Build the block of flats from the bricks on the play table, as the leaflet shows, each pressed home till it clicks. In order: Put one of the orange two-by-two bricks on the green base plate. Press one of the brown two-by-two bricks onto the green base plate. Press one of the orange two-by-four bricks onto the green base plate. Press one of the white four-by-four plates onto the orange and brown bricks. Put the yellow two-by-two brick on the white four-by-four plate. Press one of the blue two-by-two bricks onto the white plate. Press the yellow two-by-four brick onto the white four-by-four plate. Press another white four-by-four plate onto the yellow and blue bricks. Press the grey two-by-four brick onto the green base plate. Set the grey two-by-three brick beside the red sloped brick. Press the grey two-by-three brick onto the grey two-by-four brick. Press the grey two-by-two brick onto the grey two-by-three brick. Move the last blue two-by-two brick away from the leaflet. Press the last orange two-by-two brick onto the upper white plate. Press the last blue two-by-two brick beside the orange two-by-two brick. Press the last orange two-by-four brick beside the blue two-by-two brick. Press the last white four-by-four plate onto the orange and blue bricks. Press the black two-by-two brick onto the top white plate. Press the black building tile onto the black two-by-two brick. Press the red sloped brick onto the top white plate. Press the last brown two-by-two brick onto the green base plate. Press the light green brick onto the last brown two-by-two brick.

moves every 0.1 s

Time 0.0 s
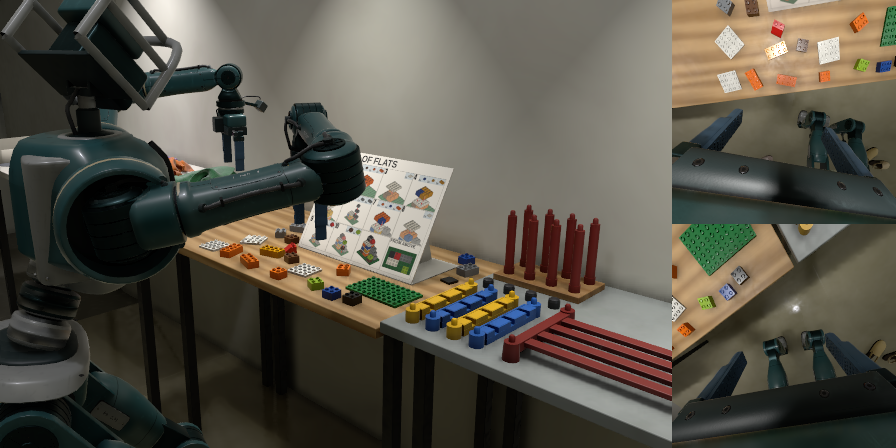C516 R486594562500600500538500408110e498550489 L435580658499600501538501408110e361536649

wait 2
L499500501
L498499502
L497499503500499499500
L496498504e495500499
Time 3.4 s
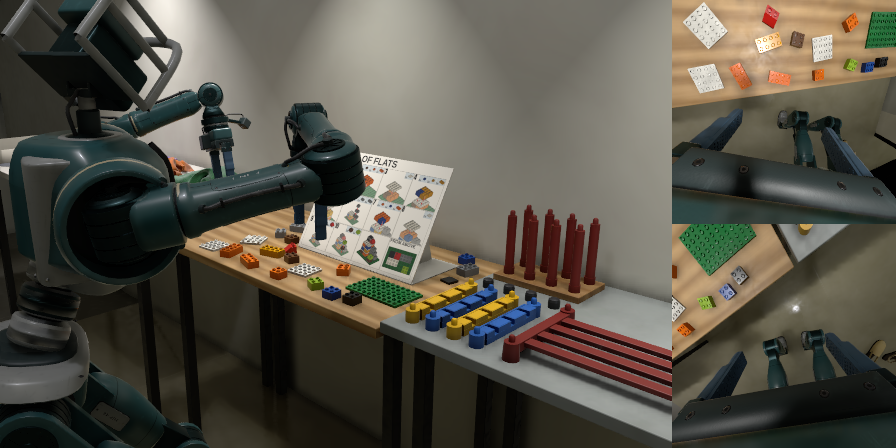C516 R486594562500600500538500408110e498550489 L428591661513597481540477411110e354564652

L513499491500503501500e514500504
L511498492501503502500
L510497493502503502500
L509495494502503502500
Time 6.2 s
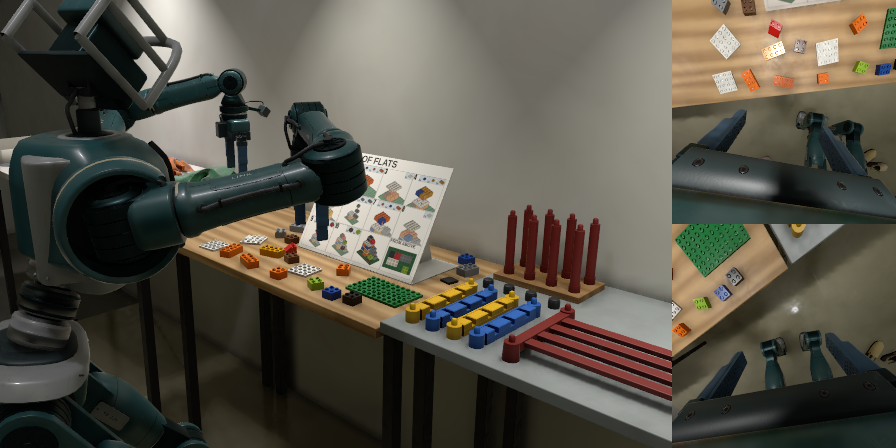C516 R488593557502600500538500408110e499549483 L438585656499600500541500409096e365548653

R514489451502500497500 L522541481500489500460e515506504
R514488447502500497500 L524544480500485499467e519506504
R514488446501500496500 L525545479499483499500e522506504
R514489447501500496500 L525545480499484499500
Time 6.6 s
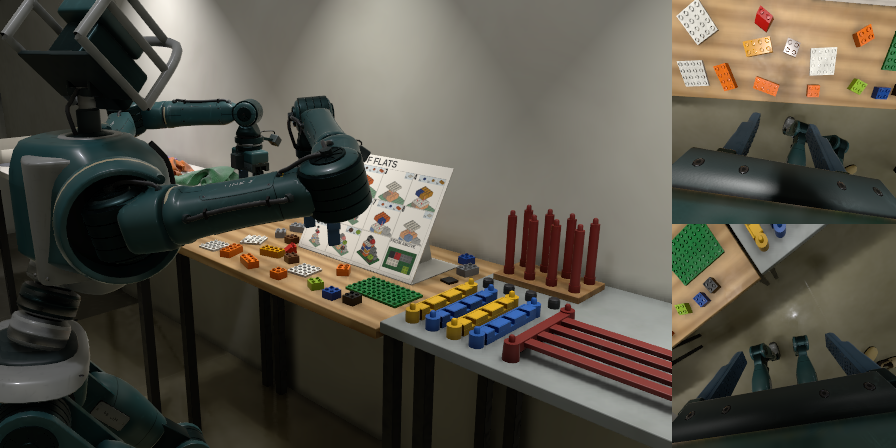C516 R494588534507600503538500408110e498549460 L448603647499600500559500419060e373550655

R514488447501500496500 L524546481500485500500
R515488446501500495500 L524546482500488500500e531506501
R515488446502500495500 L523545484500492499500e532510500
R515489447502500495500 L520539488500496499500
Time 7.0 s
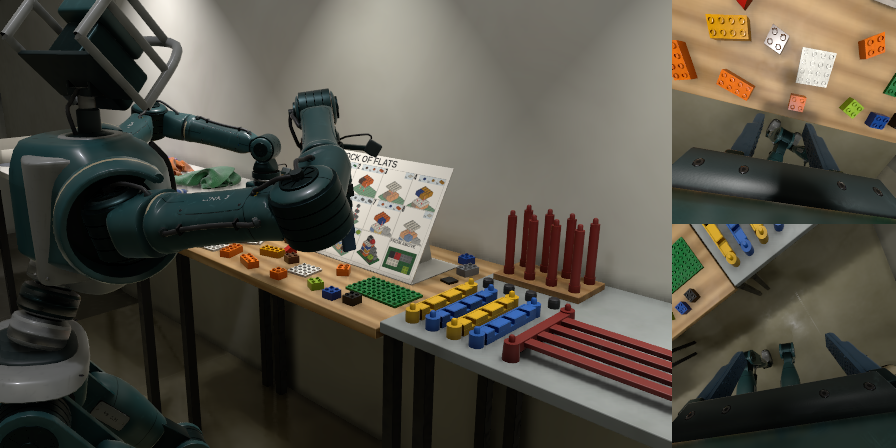C516 R500583511514599506538501408110e490551436 L458623640499600500572501431054e387552655

R515488447502500494500 L516531491
R515488447501500494500 L509522495
R514488448501500495500 L503514498
R514488447502500495500 L501507500
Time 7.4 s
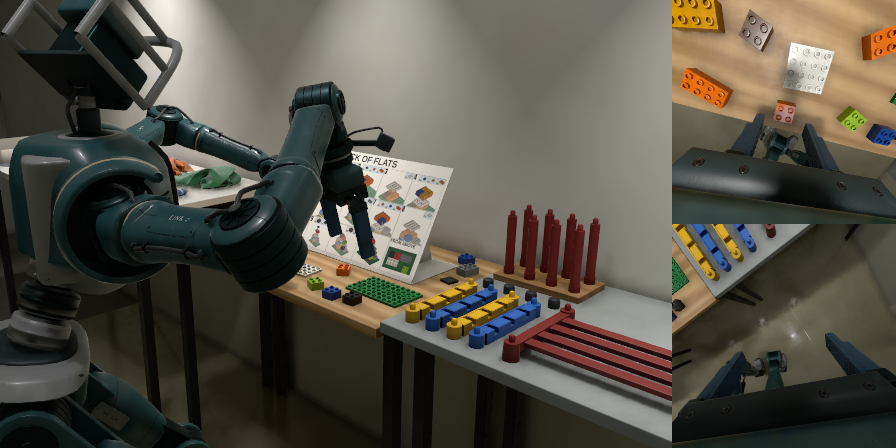C516 R505579491521597509539500408110e476556417 L463633637500600500573500431054e394555655

R515488447502501495500
R515488447501501496500 L500500500
R514488447501500496500
R513489449501500497500
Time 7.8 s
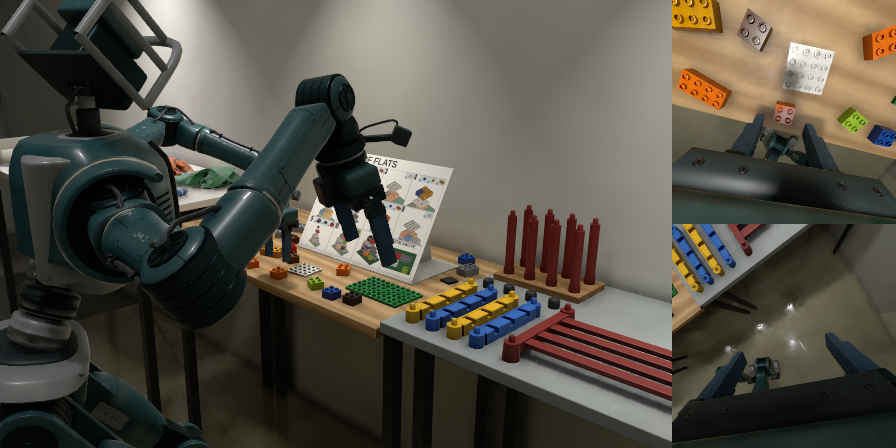C516 R511574468528595512538500408110e461561406 L463634637500600500573500431054e394555655

R513489451501500497500
R511491461500500498500
R508494471
R504497485
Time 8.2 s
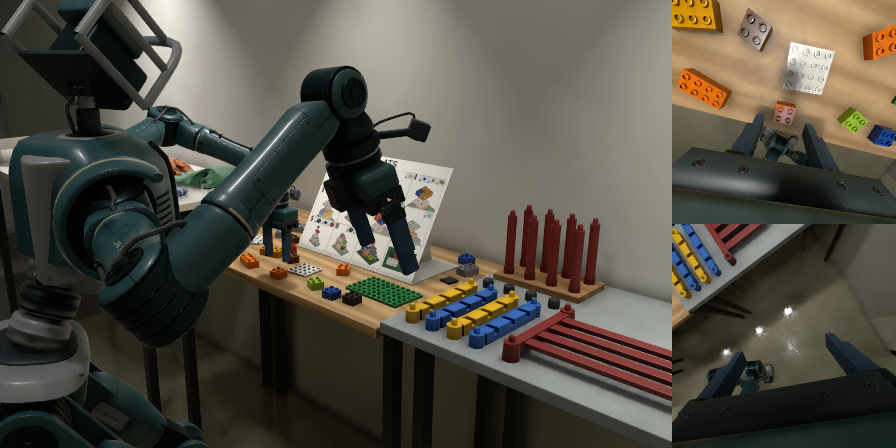C516 R516569448531594513538500408110e454563402 L463634637500600500573500431054e394555655

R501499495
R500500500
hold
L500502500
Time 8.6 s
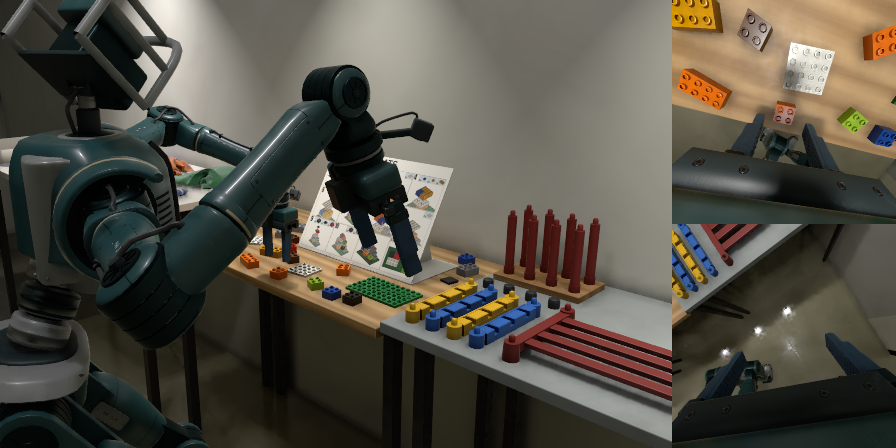C516 R516569447531594513538500408110e453563402 L463634637500600500573500431054e394555655

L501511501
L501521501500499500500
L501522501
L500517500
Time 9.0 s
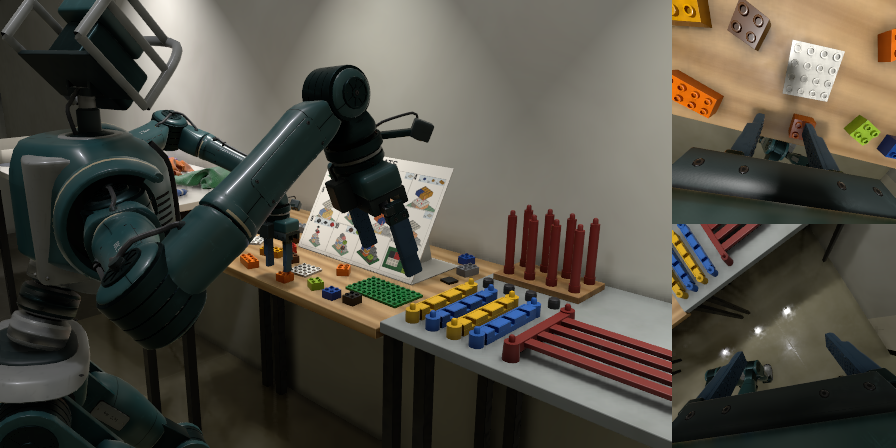C516 R516569447531594513538500408110e454563402 L463641637500600500573500432053e396558655

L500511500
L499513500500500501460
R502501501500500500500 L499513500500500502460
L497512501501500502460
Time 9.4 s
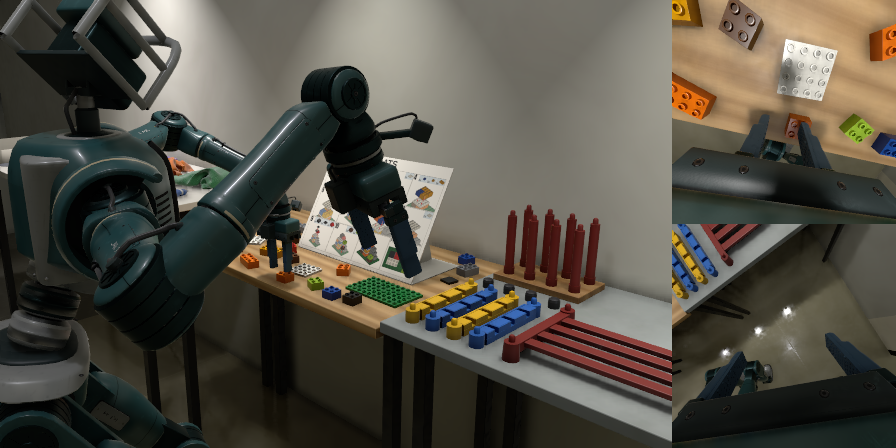C516 R516569446531594513538500408110e453563402 L465641636503600499573497431037e396558655

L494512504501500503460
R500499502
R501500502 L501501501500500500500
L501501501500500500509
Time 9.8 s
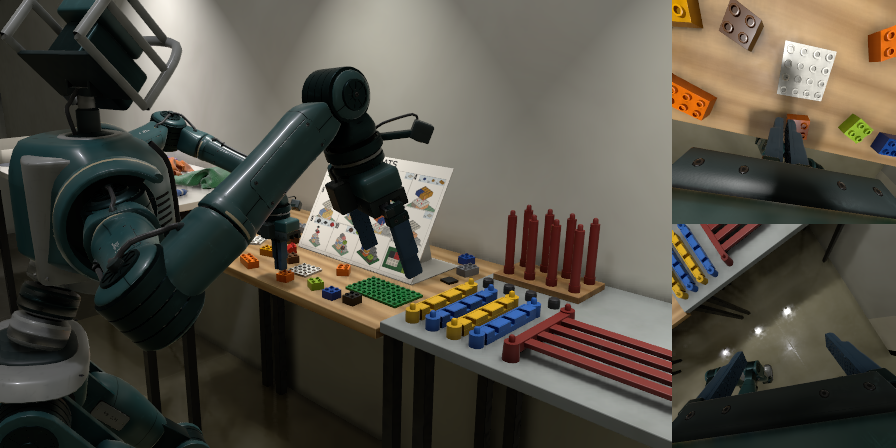C516 R517569447531594513538500408110e453563402 L465641637504600498573496431000e395558655

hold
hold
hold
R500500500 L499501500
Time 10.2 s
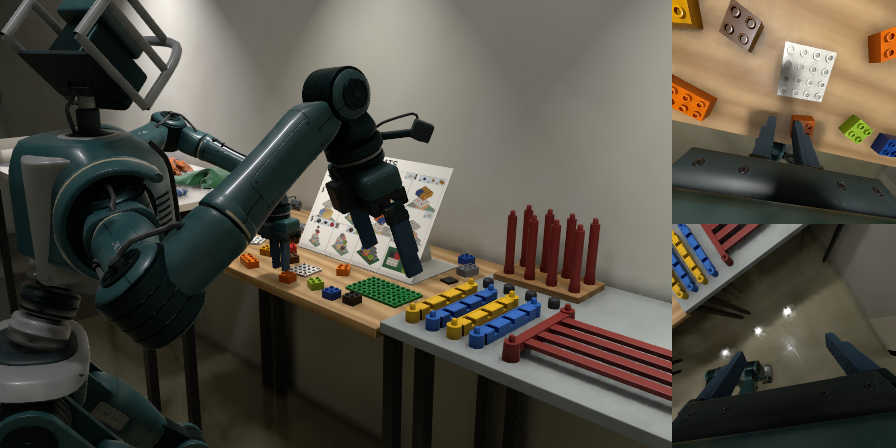C516 R516569447531594513538500408110e453563402 L465641637503600499573497431023e395558655

hold
L500498500500500501500
L499493501501500502500
L501487499502498503530
L505483493502494502500
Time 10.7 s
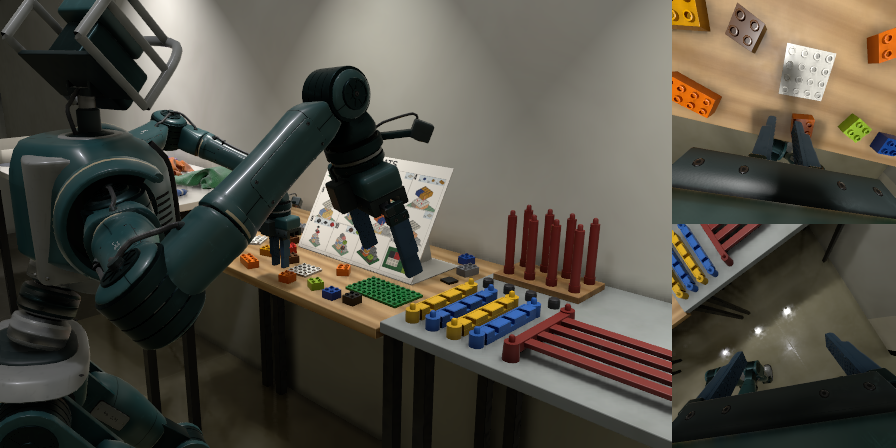C516 R516569447531594513538500408110e453563402 L465638637501600500573499432027e396557655

L509484489500491501500
L509489489499491501500
L506495492500493501500
L503499496
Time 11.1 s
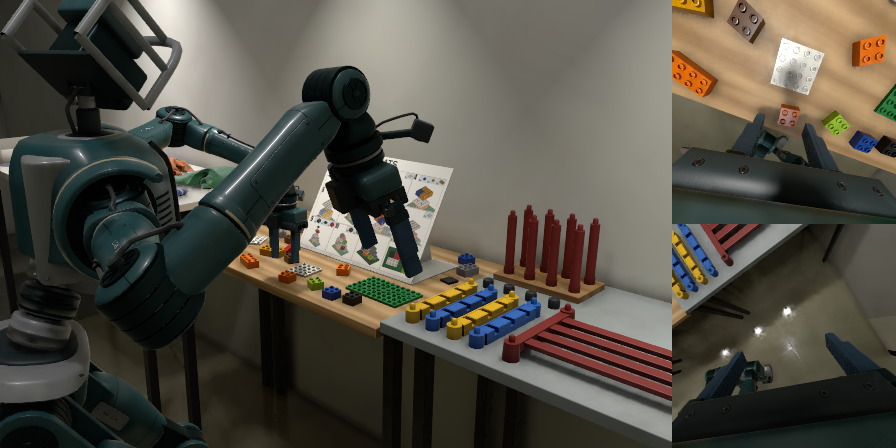C516 R516569447531594513538500408110e453563402 L468633633499600500581501441053e400555653

hold
hold
L500500500
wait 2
L502511498499500499500
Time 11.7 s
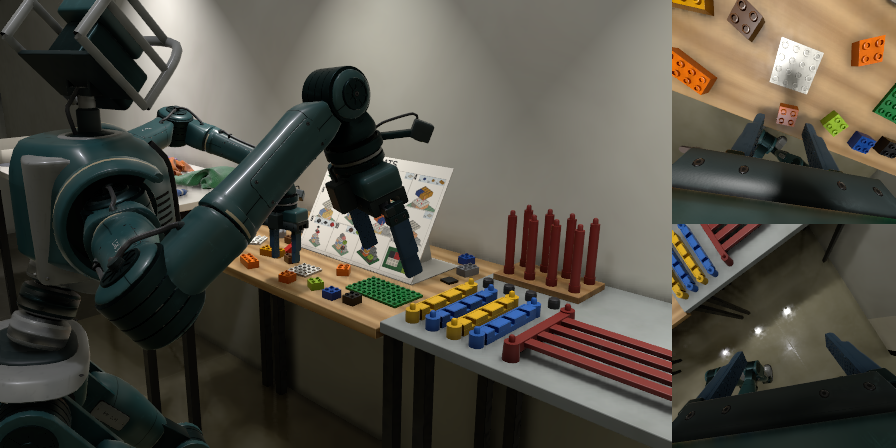C516 R516569447531594513538500408110e453563402 L468633632500600500581501442053e400555653

L503522496
L502524497e509506498
L501520499
L500513500500499500500
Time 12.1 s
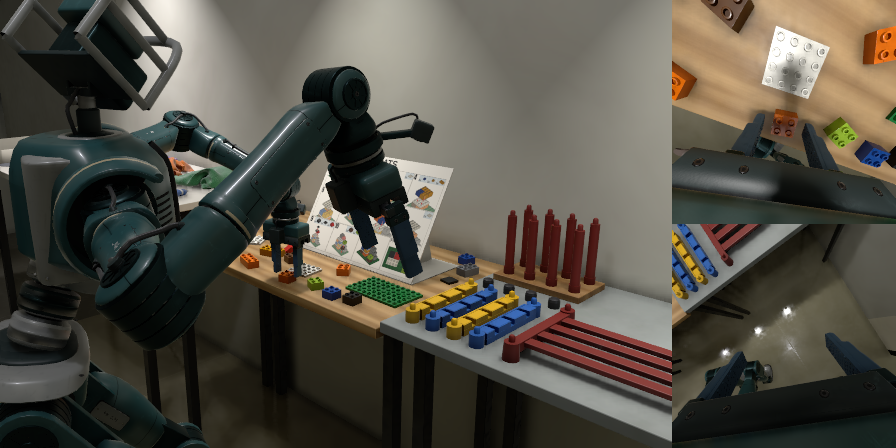C516 R516569447531594513538500408110e453563402 L469643631500600500582500442053e403558653

L500508500
hold
L500501500
L500500500500500500460
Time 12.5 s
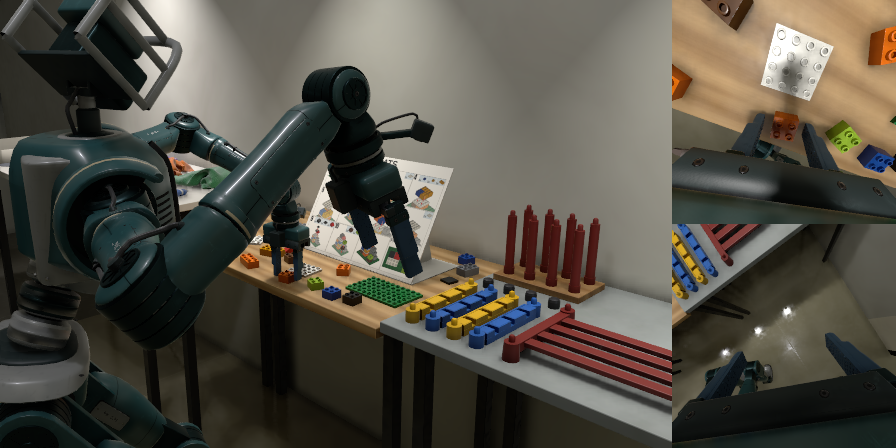C516 R516569447531594513538500408110e453563402 L469644631500600500582500443052e404559653

L500500500500500500460
L500500500500500500460
L500500500500500500461
hold
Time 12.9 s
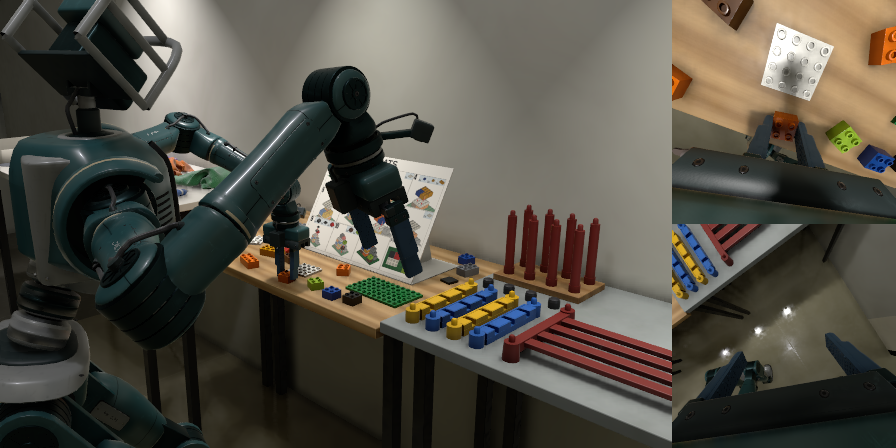C516 R516569447531594513538500408110e453563402 L469644631500600500582500443030e404559653

hold
L500498500
L500491500
L502482499
L509481496
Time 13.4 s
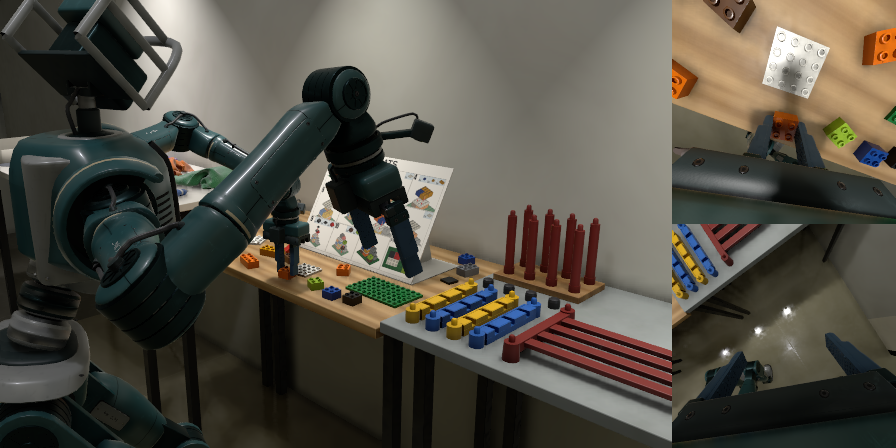C516 R516569447531594513538500408110e453563402 L469640631500600500582500443030e403558653

L518484492500501500500
L530485487501502500500
L540485483501504500500
L546486482500506500500e542494478
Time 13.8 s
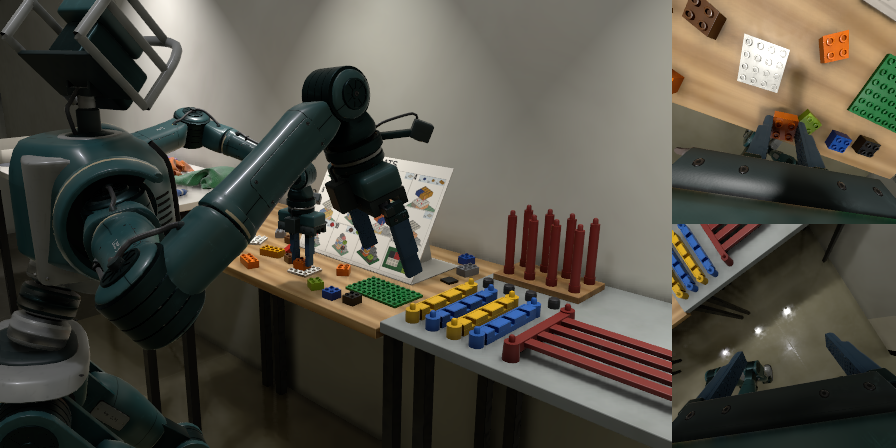C516 R516569447531594513538500408110e453563402 L481633626500600500580500440030e414555648

L548487482500507500500
L549490483500508499500
L549496482500508499500
L549502482501508499500
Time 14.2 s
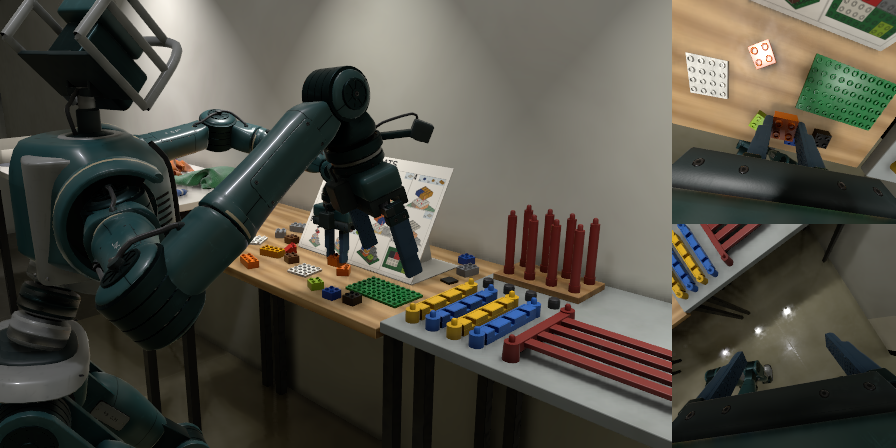C516 R516569447531594513538500408110e453563402 L502629618499600499573500431030e432556636

L547506482501507499500
L541511483501505499500
L532515487
L521516492
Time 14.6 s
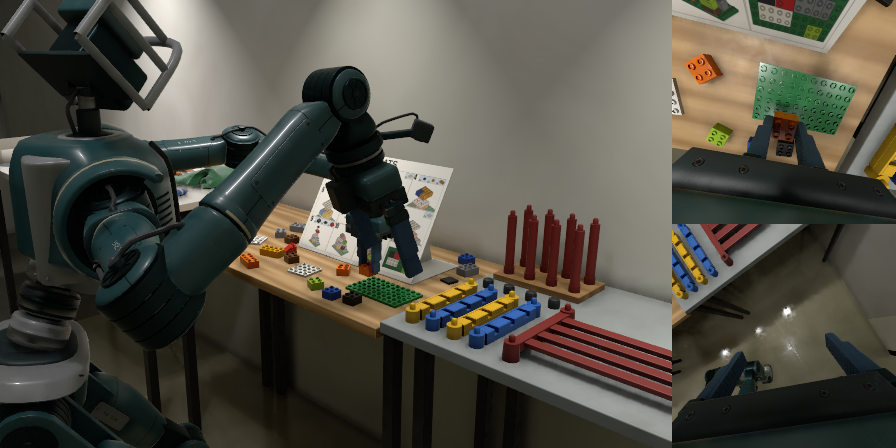C516 R516569447531594513538500408110e453563402 L519634611499600500568500426030e446564619

L510515497
L503512500
L501508500500501500500
L500504501
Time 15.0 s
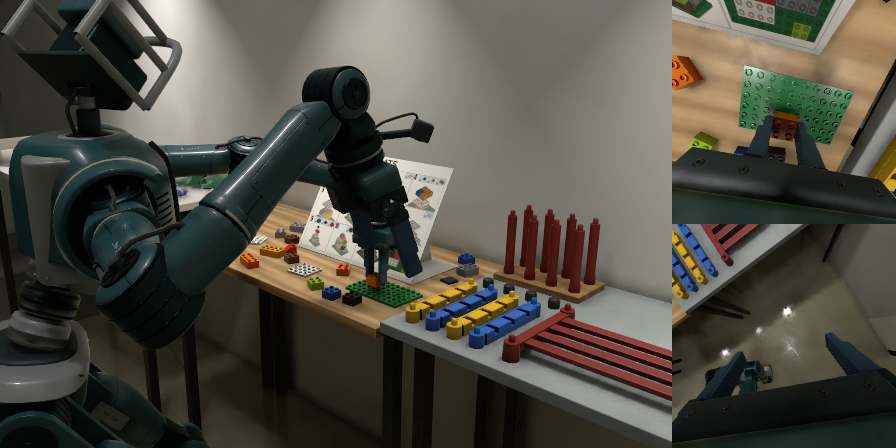C516 R516569447531594513538500408110e453563402 L522639610500600500567500426030e449568615

L500503501500500500500
hold
hold
hold
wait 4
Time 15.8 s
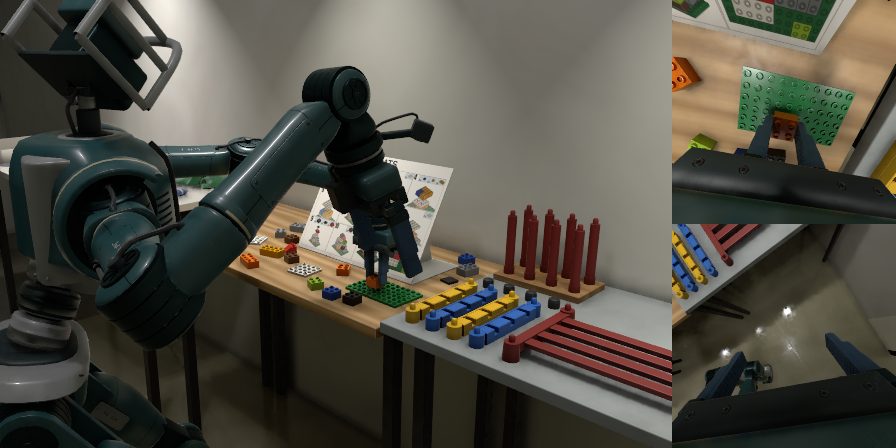C516 R516569447531594513538500408110e453563402 L522639610500600500567500426030e449569615

L498502501e498496502
L496504502
L496505501
L498505500
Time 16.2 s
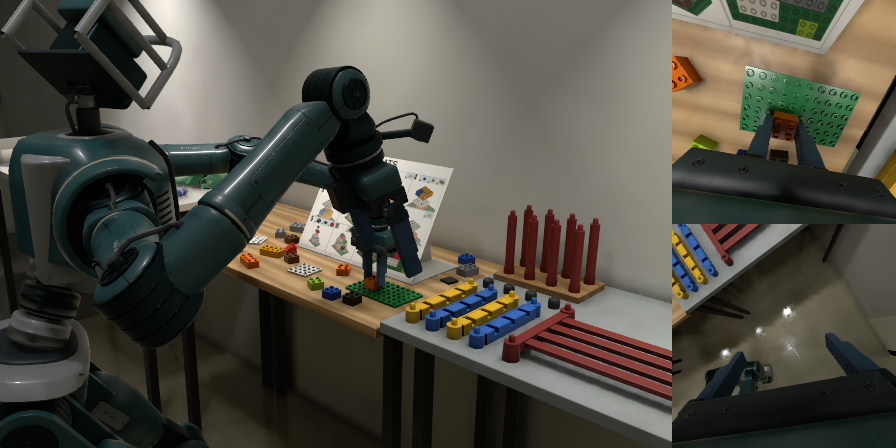C516 R516569447531594513538500408110e453563402 L520641610500600500567500426030e448568616

L500503499
L500502499
L501501500
L501501501
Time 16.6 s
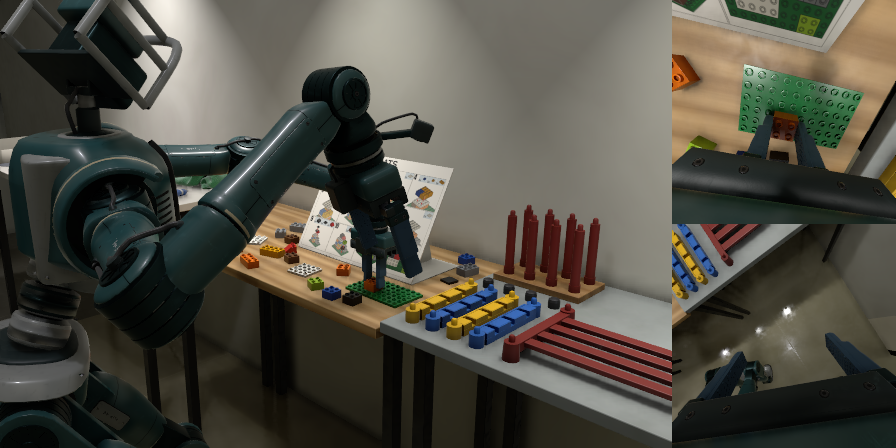C516 R516569447531594513538500408110e453563402 L521642610500600500567500426030e448568616

L500501501
L499502500
L499507500
L499513500
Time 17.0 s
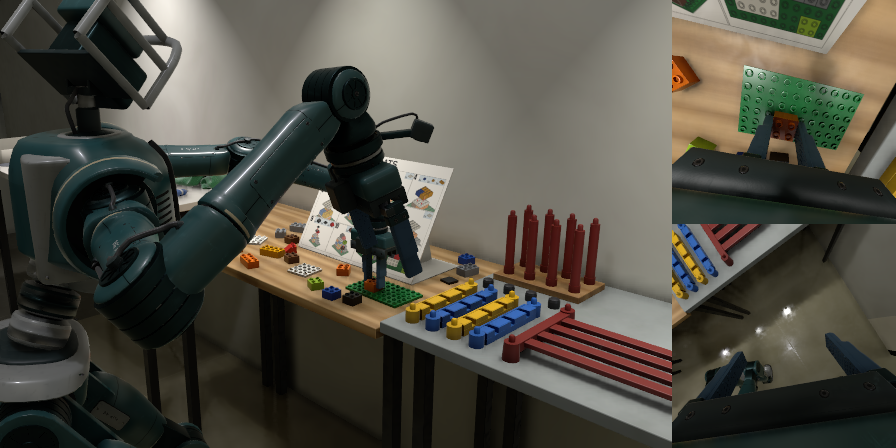C516 R516569447531594513538500408110e453563402 L521642610500600500567500426030e448569616

L499514500
hold
L499507499
L499502500
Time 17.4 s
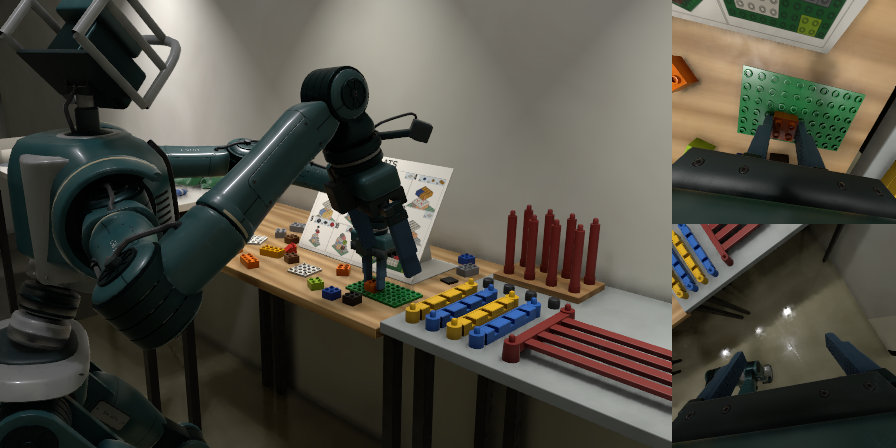C516 R516569447532594513538500408110e453563402 L521643610500600500567500426030e448569616

L499500500
hold
hold
hold
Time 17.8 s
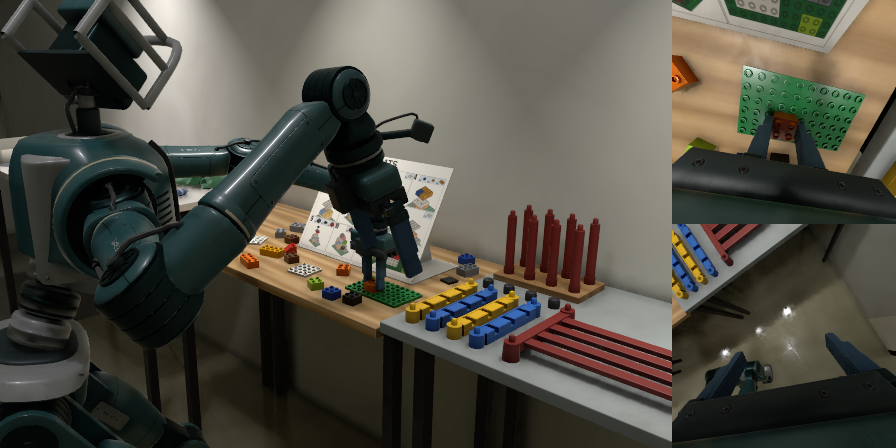C516 R516569447531594513538500408110e453563402 L520643610500600500567500426030e448569616

L500500499500500500510
hold
hold
hold
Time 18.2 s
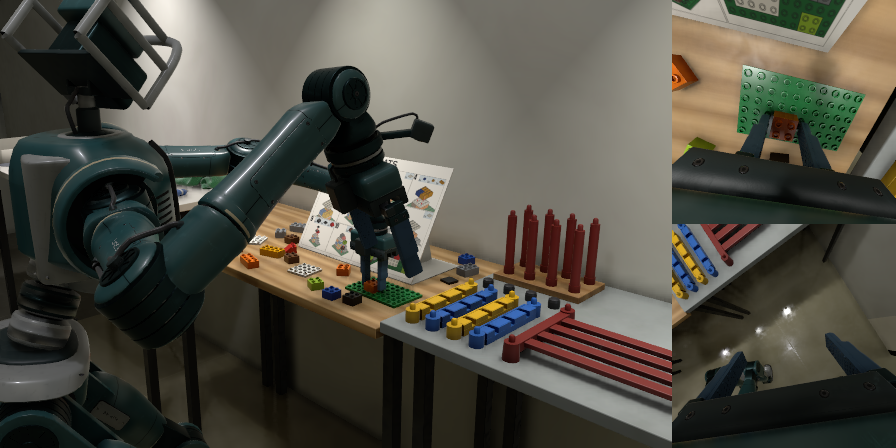C516 R516569447531594513538500408110e453563402 L520643610500600500567500426040e448569616

L500498501
L500490501
L498480504
L490477514500501500500
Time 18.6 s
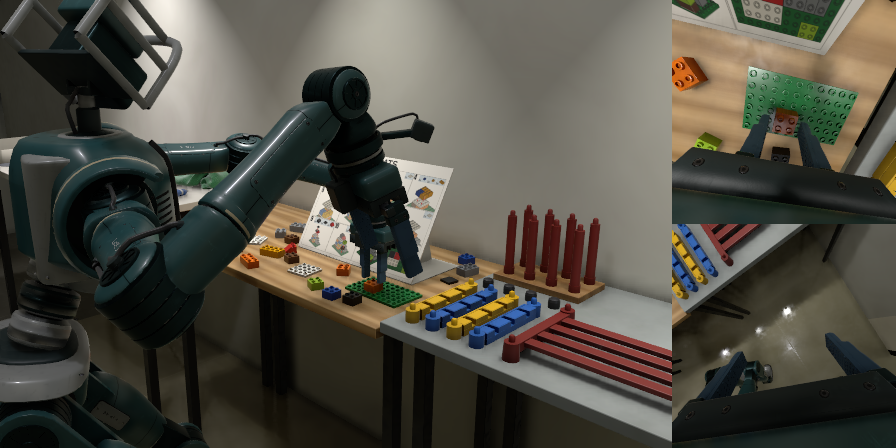C516 R516569447531594513538500408110e453563402 L520639611500600500567500426040e447567618

L481478526500503500513e481481529
L473482536500505500500e474481535
L468485540500507501500e468485536
L464489541500508501500e466489535
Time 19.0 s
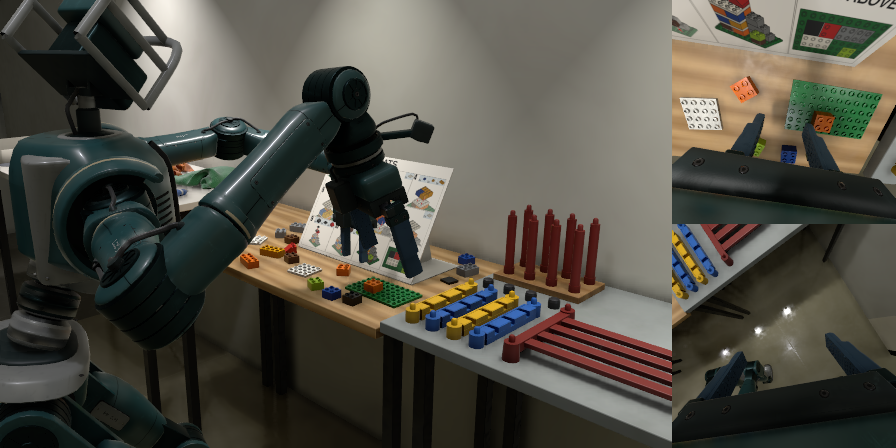C516 R516569447531594513538500408110e453563402 L508630627500600500561500420053e437559632

L462493540500509501500e462492533
L460497538500509500500e459494531
L458501536500509500500e459498528
L457504536499508501500e459500524
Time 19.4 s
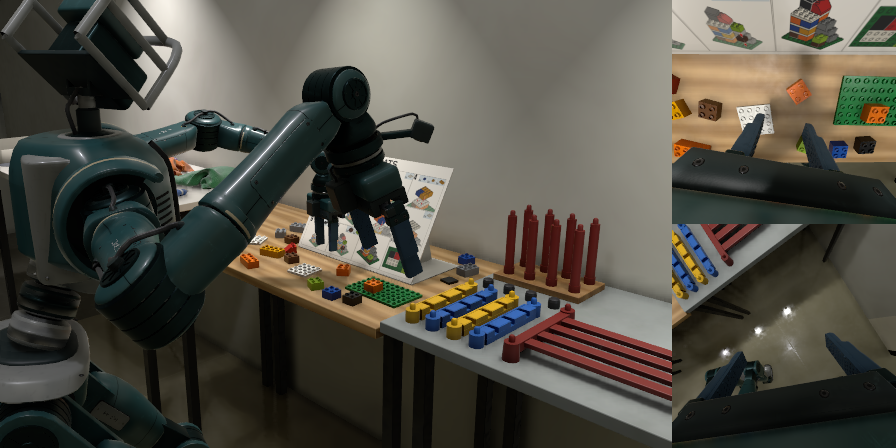C516 R516569447531594513538500408110e453563402 L490629643501600500549500413053e419557646

L458506537500506501500e460502520
L461506539500504500500e463501516
L464505540500503500500
L470504536
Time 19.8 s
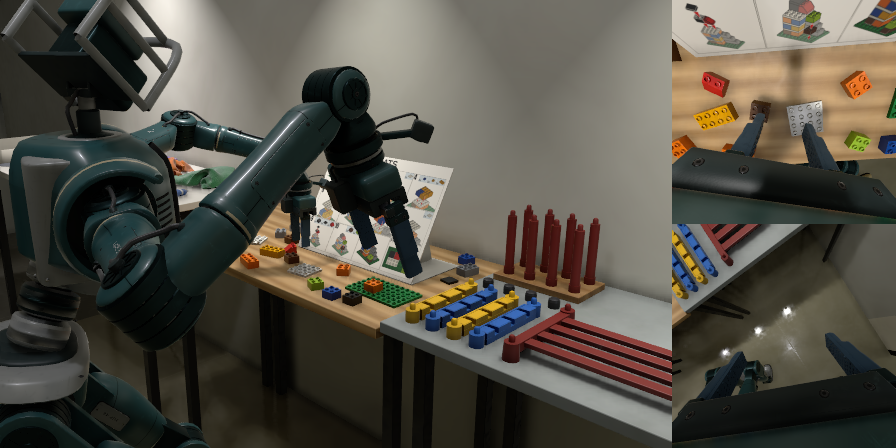C516 R516569447531594513538500408110e453564402 L476631658501600500544500410053e403558653

L477504529
L486507517
L494508508
L499506502
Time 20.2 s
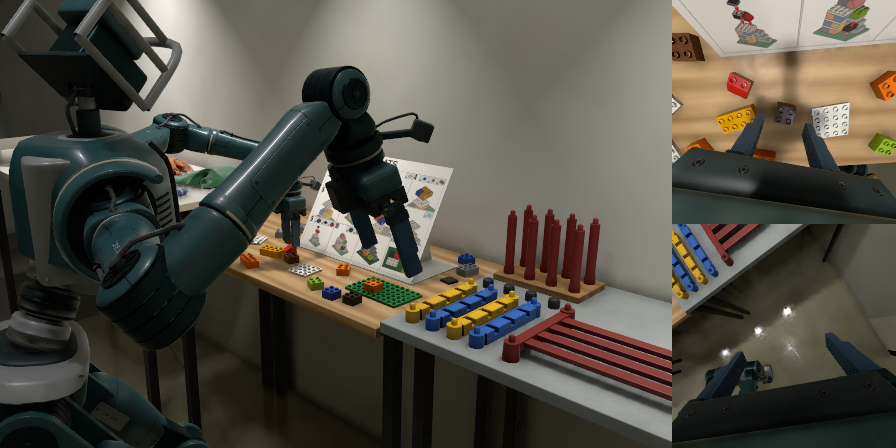C516 R516569447531594513538500408110e454564402 L469634666500600500544500410053e397560655

hold
hold
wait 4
L501499499
hold
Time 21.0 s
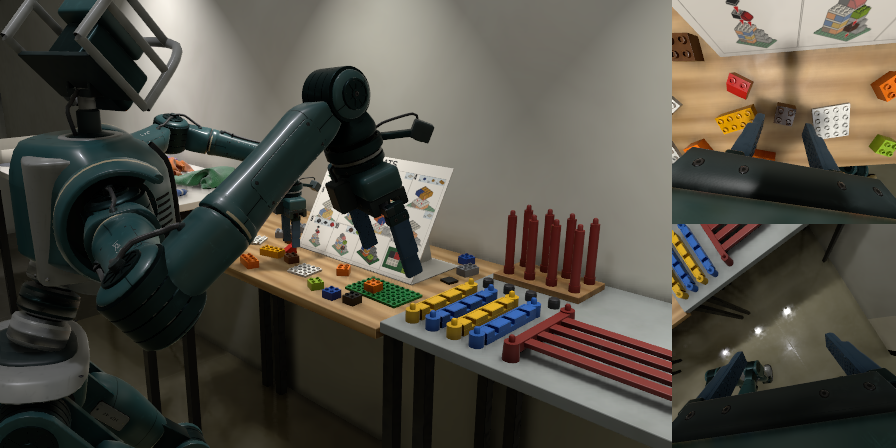C516 R516569447531594513538500408110e454564402 L469634666500600500544500410053e397560655

hold
hold
L500511500
L501522499500499500500
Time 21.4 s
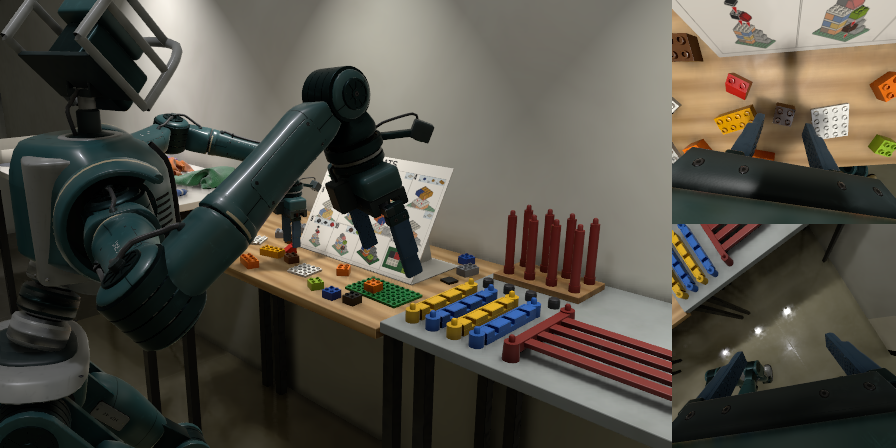C516 R516569447531594513538500408110e454564402 L469635666501600500544500410053e398560655

L500523499
L500517500
L500511500
L500507500
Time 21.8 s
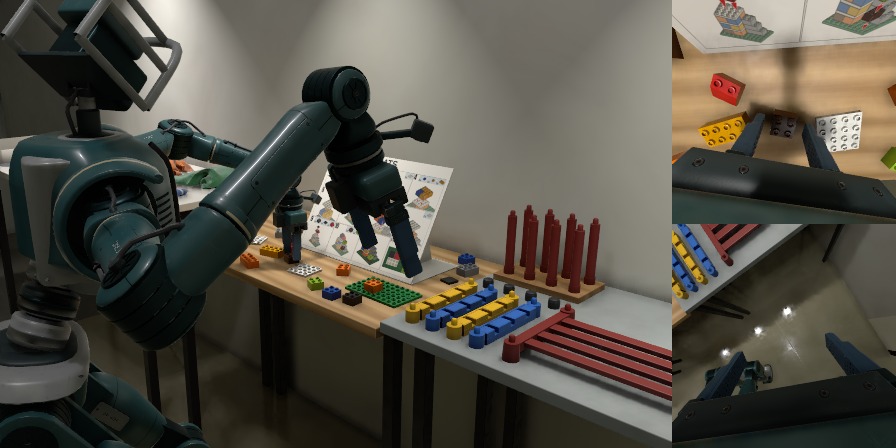C516 R516569447531594513538500408110e454564402 L469643666500600500545500411053e399563654

hold
hold
L500500500500500500460
L500500500500500500460
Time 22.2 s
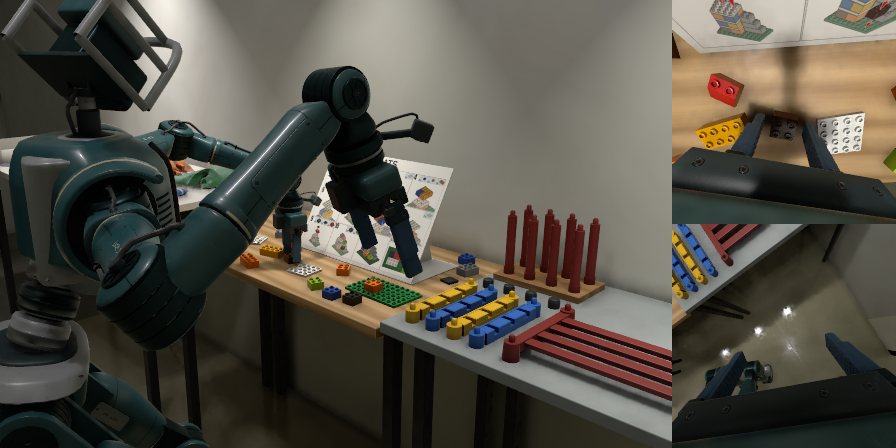C516 R516569447531594513538500408110e454564402 L469644666500600500545500411049e399564654

L500500500500500500460
L500500500500500500460
L500500500500500500464
hold
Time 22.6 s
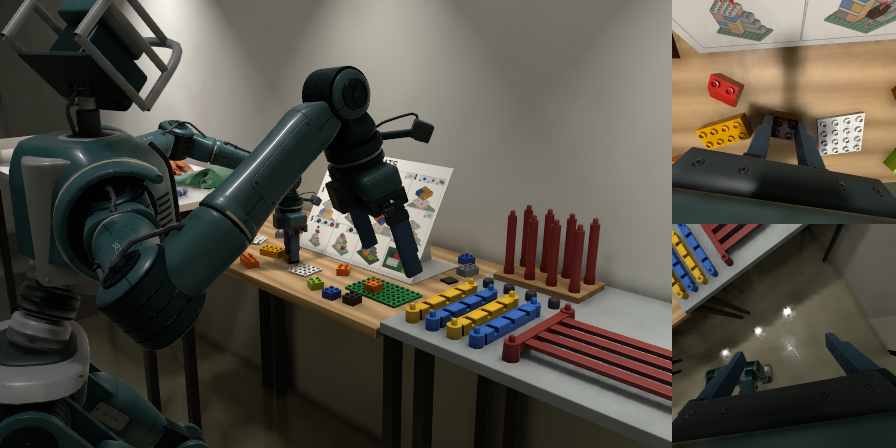C516 R516569447531594513538500408110e454564402 L469644666500600500545500411030e399564654

L500498500
L500490500
L502482499500501500500e498491500
L508479495500504501500e506490498
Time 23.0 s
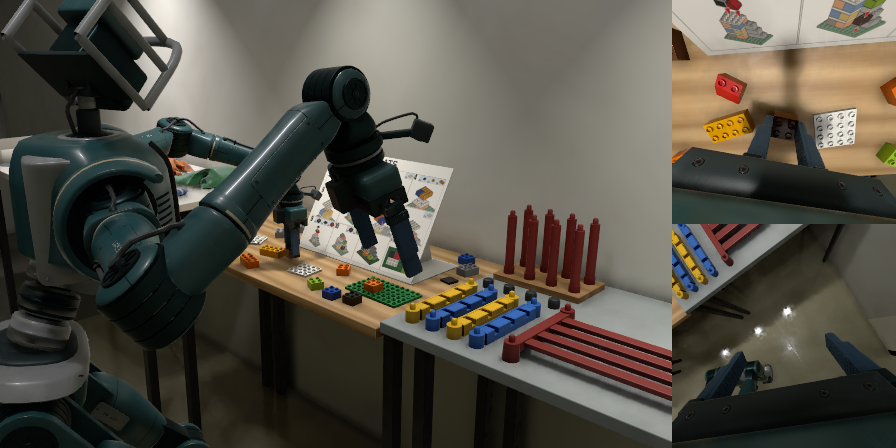C516 R516569447531594513538500408110e453563402 L470639666500600500544500410030e399562654

L515481489500507501500e512491496
L524482482500512500500e518493494
L530481478500516500500e524492491
L530482477500518500500
